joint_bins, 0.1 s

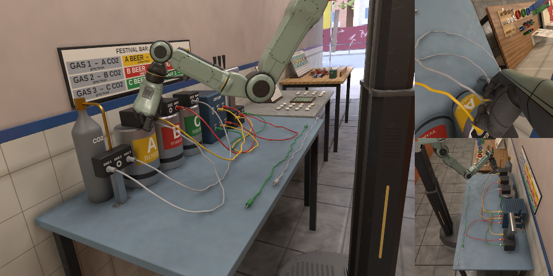R joints -20 26 95 -1 -98 -77, 658 171 1056, 38 -50 -78, 13 86 -50, 8, tips 25 37 128, 26 75 130, 8 54 76, -14 51 68. Torso joints 788. Base. Camera 130 1064 1309, 32 -90 -31, -95 -31 -9

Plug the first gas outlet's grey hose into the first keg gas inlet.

128 128 128 128 128 128 21 127 128 128 128 128 128 128 128 130 128 129 130 128 128 128 128
